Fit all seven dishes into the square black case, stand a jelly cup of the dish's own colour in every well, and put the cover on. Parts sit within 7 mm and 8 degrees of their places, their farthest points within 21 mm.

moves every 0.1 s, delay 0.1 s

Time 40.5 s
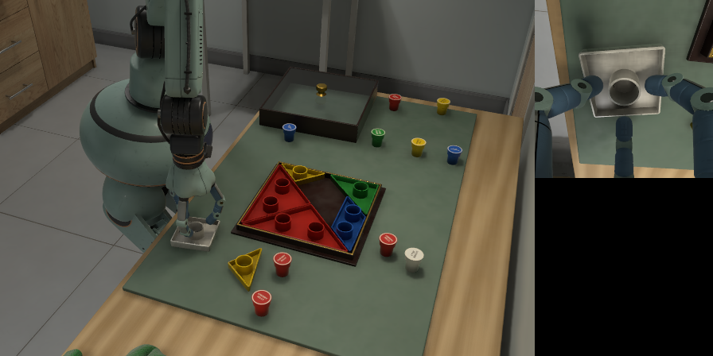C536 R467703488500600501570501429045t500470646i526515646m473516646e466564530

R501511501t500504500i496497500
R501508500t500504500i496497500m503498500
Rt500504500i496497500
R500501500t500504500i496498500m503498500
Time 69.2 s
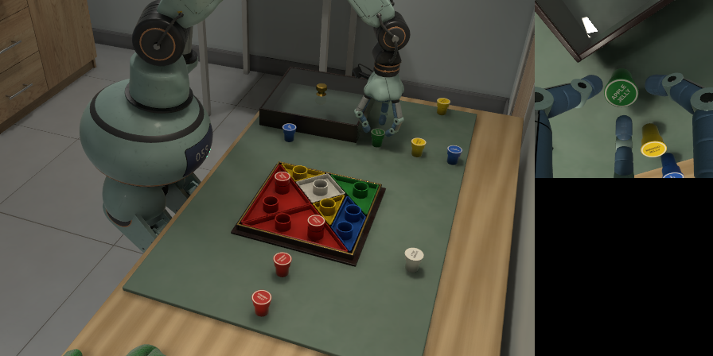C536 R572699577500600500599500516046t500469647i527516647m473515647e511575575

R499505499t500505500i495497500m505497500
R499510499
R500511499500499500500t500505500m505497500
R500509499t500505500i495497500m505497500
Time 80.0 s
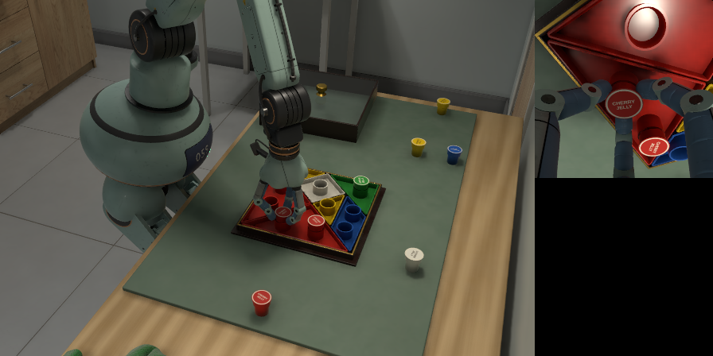C536 R512701494500600500599500517029t500478646i520512646m480511647e485567537

R500493500t500495500i504502500m496502500
R501488501t500491500i507504500m492504500
R505480504t500493500m494503500
R511474510t500496500i504502500
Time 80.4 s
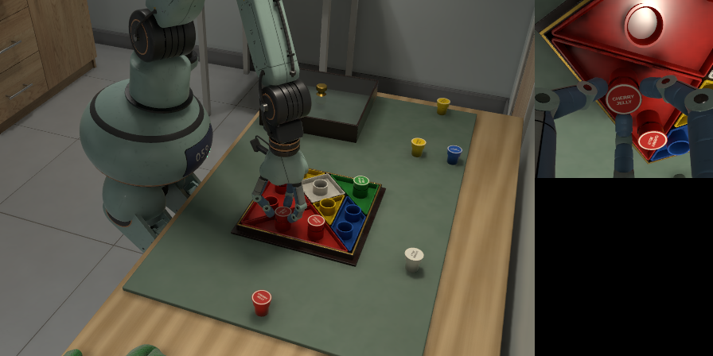C536 R513696495500600500599500517044t500470646i526515647m474515647e483565540

R525478521i501501500
R538486532
R546494538m500500499
R547499540
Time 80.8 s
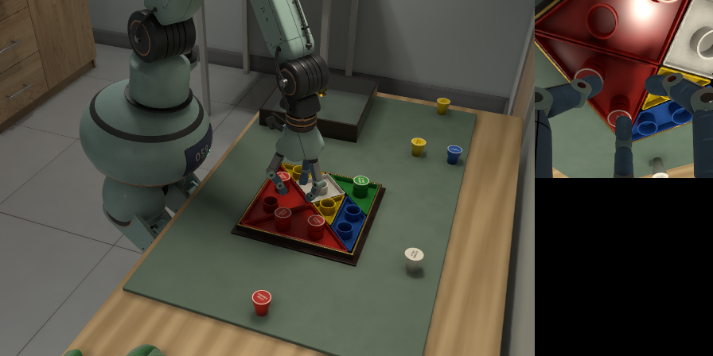C536 R527689507500600499599501517046t500469646i527516647m473516647e485562549

R548501541501500500500
R548502541
R548502540
R550502541
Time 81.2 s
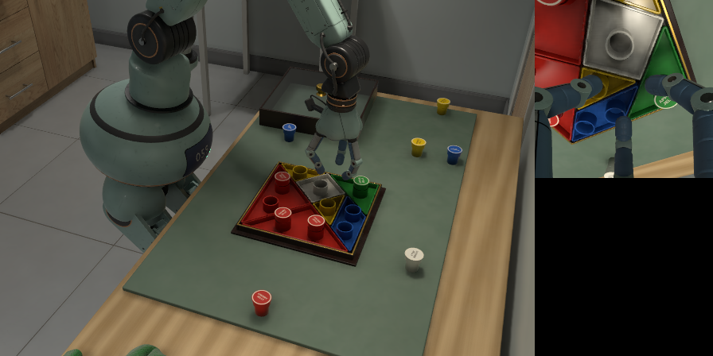C536 R548689525499600499599501517046t500469646i527516647m473515646e494565555

R548503541
R548502540
R548502540
R548502541
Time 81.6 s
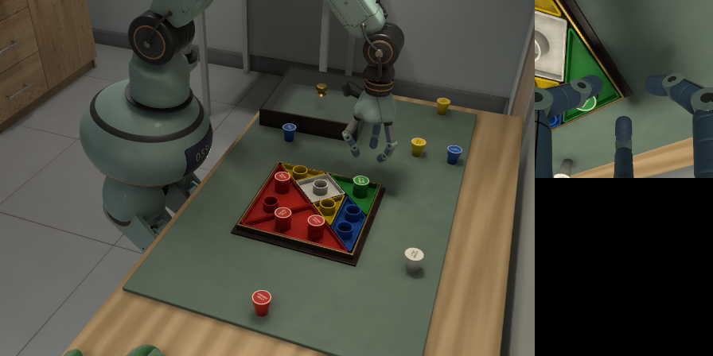C536 R569690543499600500599501517046t500469646i527516647m473515646e505572561

R548503541
R548506540
R543511536
R536515531501500499500
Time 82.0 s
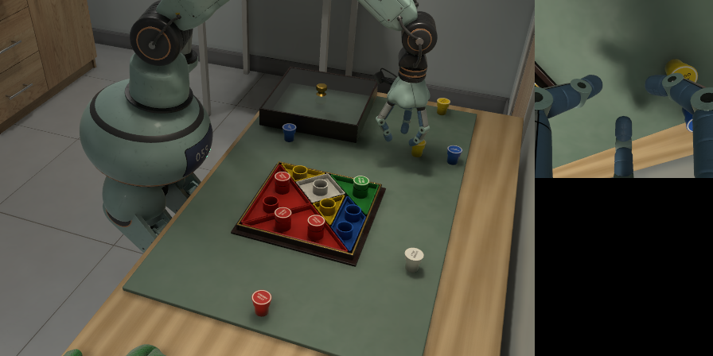C536 R589693560498600500599502517046t500469646i527516647m473515646e517583568

R524516520
R512515509
R503509502
hold
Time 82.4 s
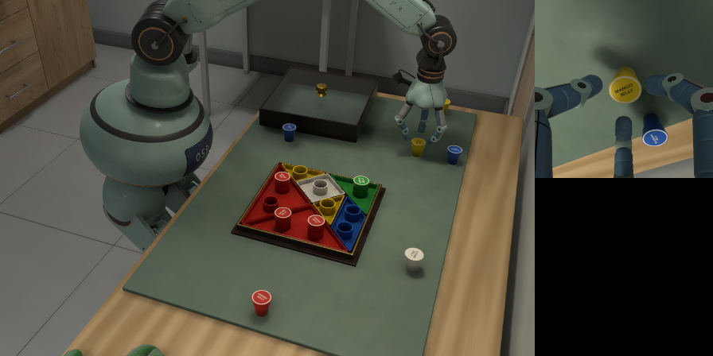C536 R595699566499600500599501517046t500469646i527516647m473515646e522590570

hold
hold
R500506500t500505500i496497500m503498500
R500511500
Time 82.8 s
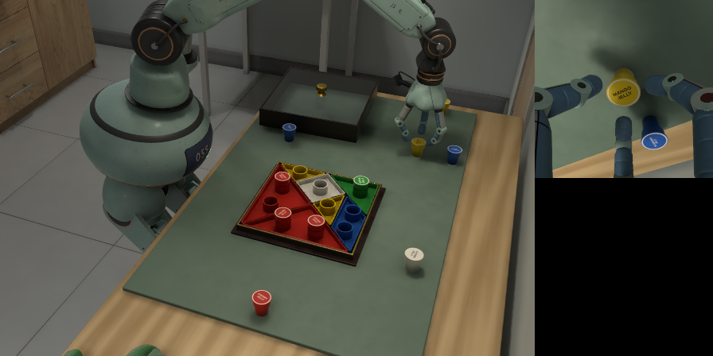C536 R595700566499600500599501517045t500470646i526515647m473515646e522591570

R500512500i496497500m503498500
R500510500t500505500i496498500m504498500
Ri496498500
Rt500505500i496498500m503498500
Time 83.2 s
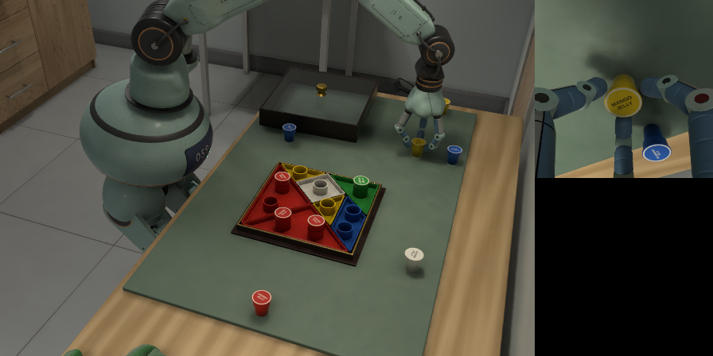C536 R595704566499600500599501517034t500476646i521512647m477513646e523593570

R500500500t500505500i496498500m503498500
Rt500505500i496498500m503498500
Rt500501500i498499499m501500500
Rt500504498i494496497m505497498
R500500500t500506496i491495495m508495496
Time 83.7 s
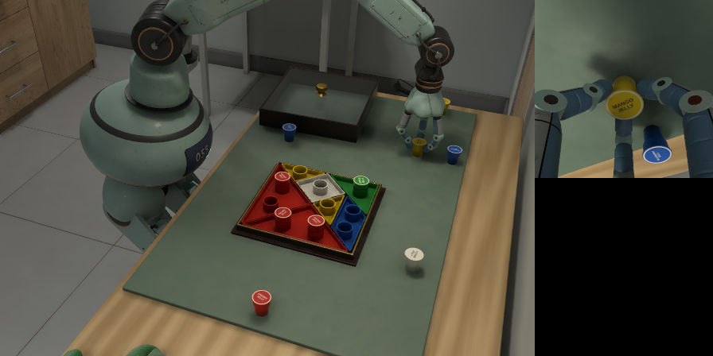C536 R595704566499600500599501517029t500479647i519511647m479512647e523593570

R499495499t500506497i492495496
R496488496m508496497
R488480488
R478477479
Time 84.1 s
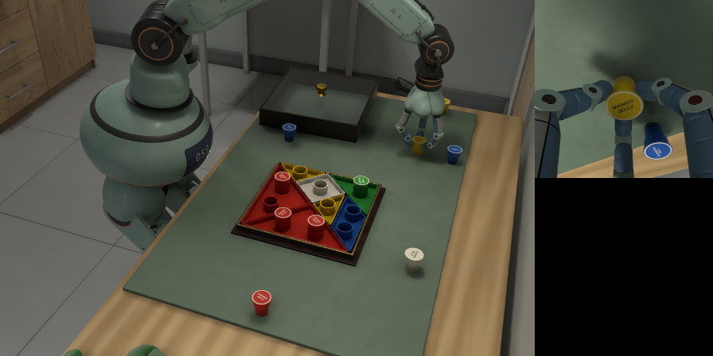C536 R593699564499600500599501517027t500479646i518511646m479511646e521589569

R468479469
R461483462
R459487459
R457490458
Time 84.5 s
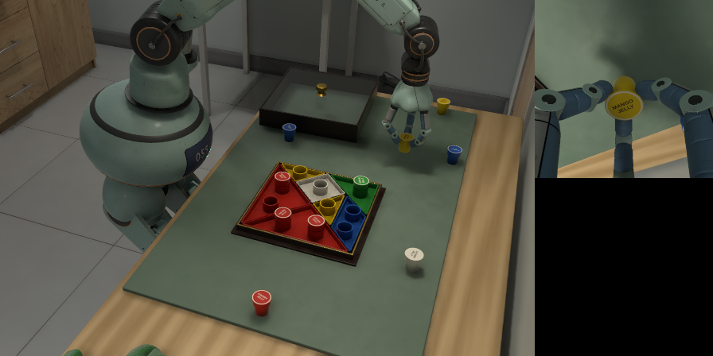C536 R577691548500600501599500517027t500479646i518511646m479512646e510576563

R458492459
R457492458
R457493458
R456494457
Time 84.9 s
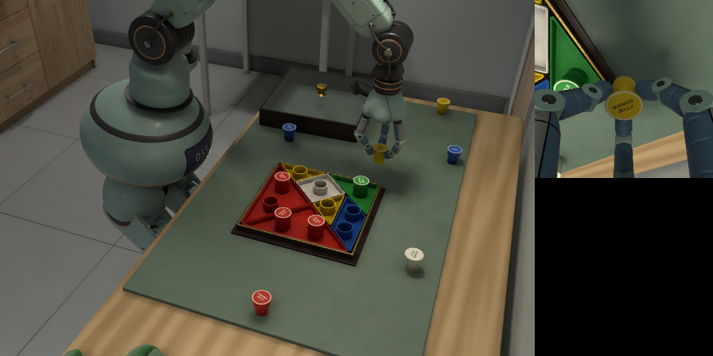C536 R559688530500600501599500517027t500479646i518511646m479512646e499568556

R456497457
R458500459
R462507464
R468514470
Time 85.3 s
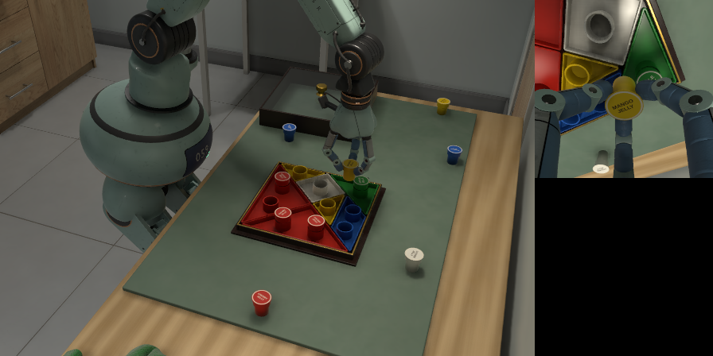C536 R541688512500600501599500517027t500479646i518511646m479512646e491565550

R481517480
R492515491
R498509498
hold
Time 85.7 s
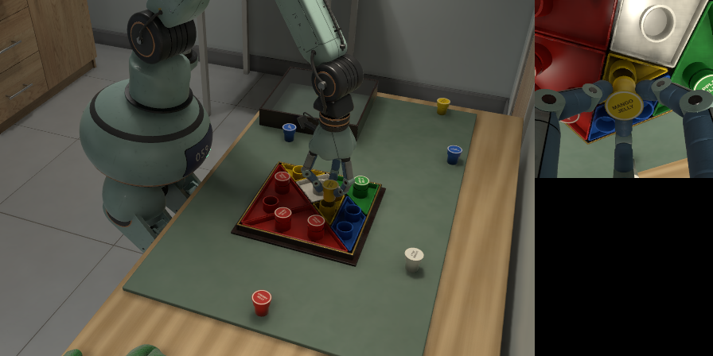C536 R536694507500600501599500517027t500479646i518511646m479512646e492567545

hold
hold
R500502501499500500500
R499504501498500499500
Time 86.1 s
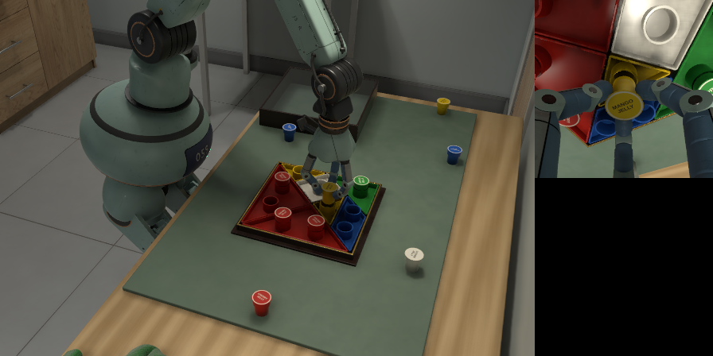C536 R536695507500600500599500517027t500479646i518511646m479512646e492567546

R499507501498500499500
R499510500
R499511500
R500511500
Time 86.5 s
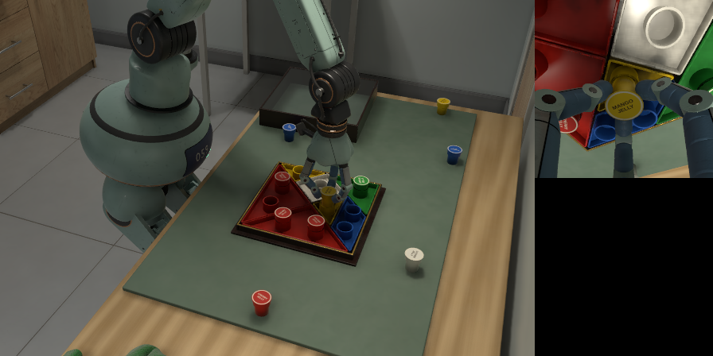C536 R535699507500600498599500517027t500479646i518511646m479512646e493569545

R500509500
R500506500
R500503500
R500501500
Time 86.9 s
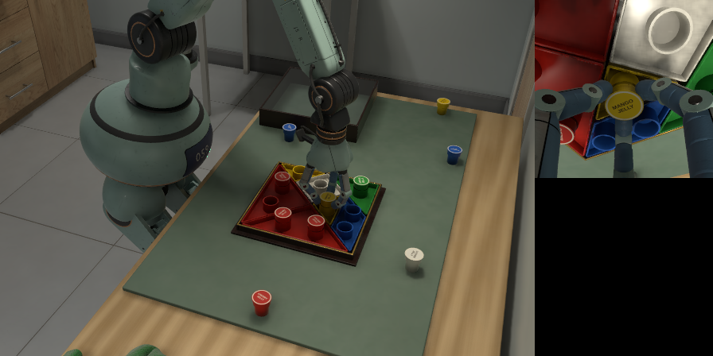C536 R535701507500600498599500516027t500479646i518511646m479512646e494570544

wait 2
Rt500503499i497498499m504498499
R500499500t500499500i499500500m501500500
Rt500498500i502501500m498501500
R500498500t500496500i503502500m496502500
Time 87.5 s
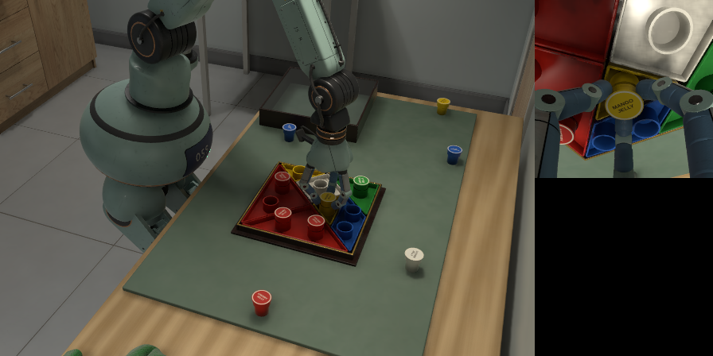C536 R535701507501600498599500516031t500477646i520511646m478512646e494570544

R500494500t500492500i508504500m493504500
R500489500t500492500i507504500
R499480502m497502500
R498473506500502500500
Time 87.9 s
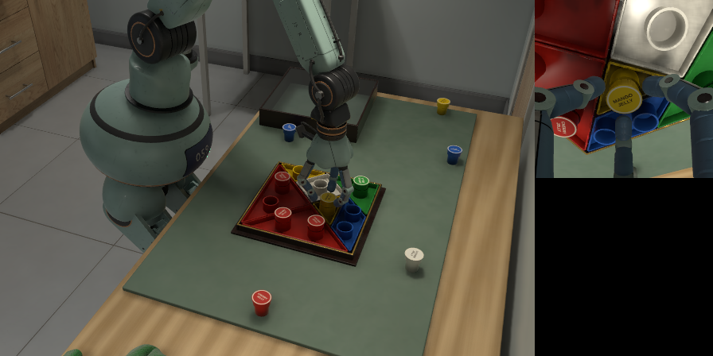C536 R535696507501600498599500516045t500470646i526515646m472516646e492567546

R495475519500507500500m501500500
R492482533500512500500
R490490544501516500500
R488497549501518500500
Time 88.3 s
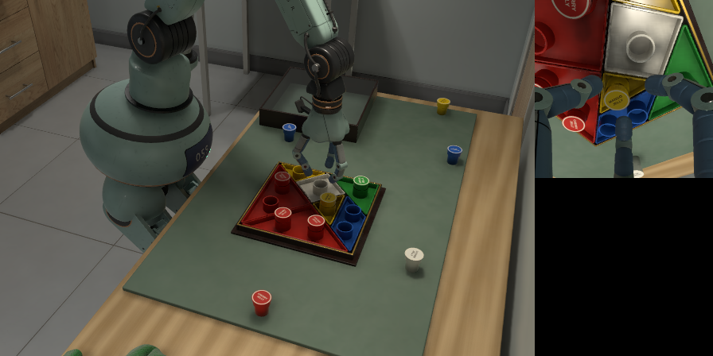C536 R532688520501600498600499500046t500469646i527515646m473516646e485560555

R487501552501519500500
R487502552501519500500
R487503551501519500500
R487504552502519500500
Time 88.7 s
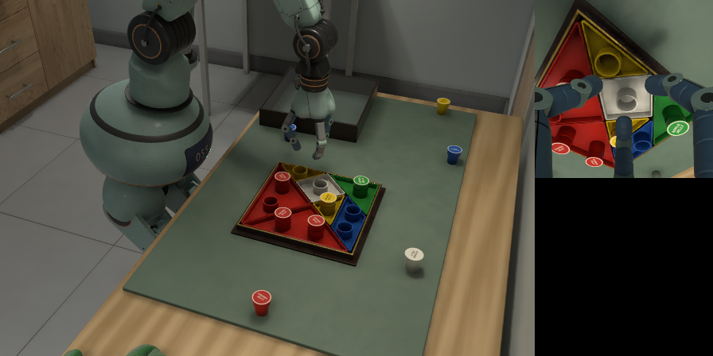C536 R526689543500600498596499472046t500469646i527515646m473516646e480555564

R488504552502519500500
R488504552501520500500
R487505551501519500500
R487508552502518500500
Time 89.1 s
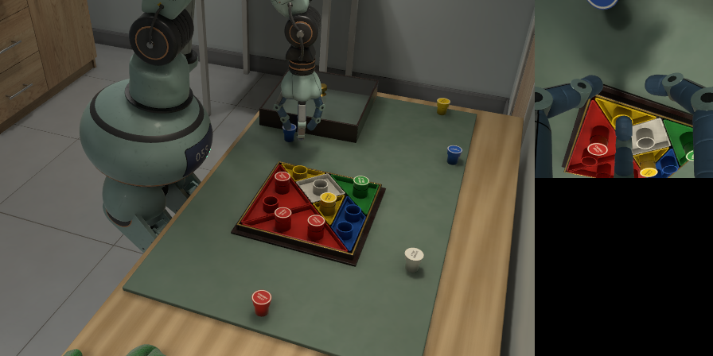C536 R519691568499600499582500443046t500469646i527515646m473516646e477552571

R489512546502516500500
R491516538501514500500
R495517524501509500500
R498515512501505500500
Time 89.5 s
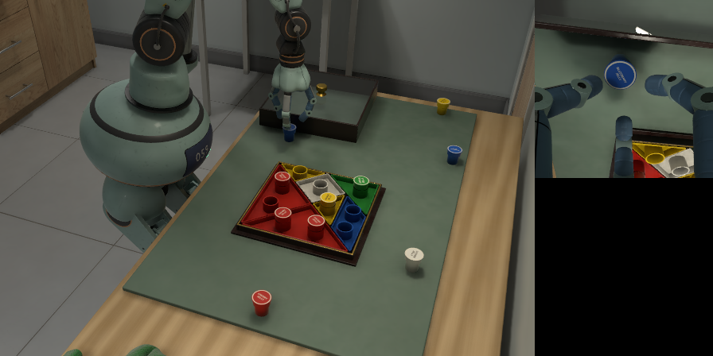C536 R516697581499600499571500430046t500469646i527515646m473516646e482554576

R500509504
R500503501
hold
hold
